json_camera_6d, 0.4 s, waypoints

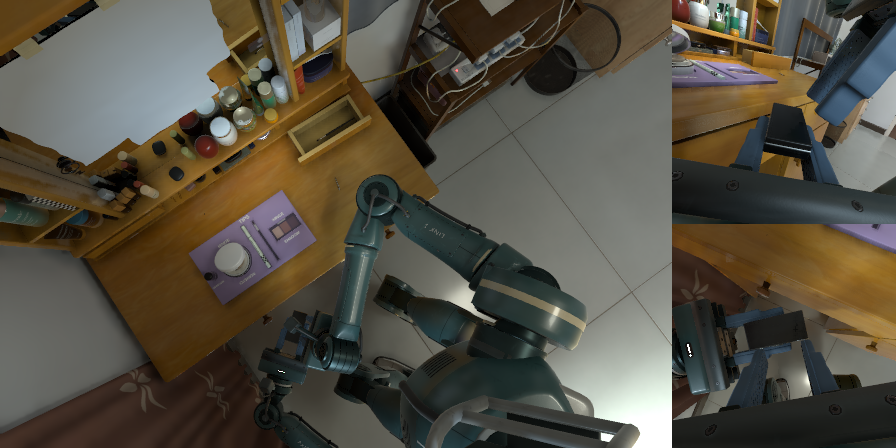R -63 240 1034, -34 0 94, 31 -95 11, 38. L -93 241 1079, 30 -95 12, 95 30 -3, 33. Base. Camera 1097, 1 -10 -99
{"right": {"position": [-0.063, 0.240, 1.034], "rotation": [-0.890, -0.327, -0.319, 0.309, -0.945, 0.108], "gripper": 0.038}, "left": {"position": [-0.093, 0.241, 1.079], "rotation": [0.004, -0.121, -0.993, 0.953, 0.301, -0.033], "gripper": 0.033}, "base": [0.000, 0.000, 0.000]}

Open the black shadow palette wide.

{"right": {"position": [-0.060, 0.241, 1.040], "rotation": [-0.900, -0.325, -0.290, 0.308, -0.946, 0.102], "gripper": 0.014}, "left": {"position": [-0.093, 0.241, 1.079], "rotation": [0.004, -0.120, -0.993, 0.953, 0.301, -0.033], "gripper": 0.000}, "base": [0.000, 0.000, 0.000]}
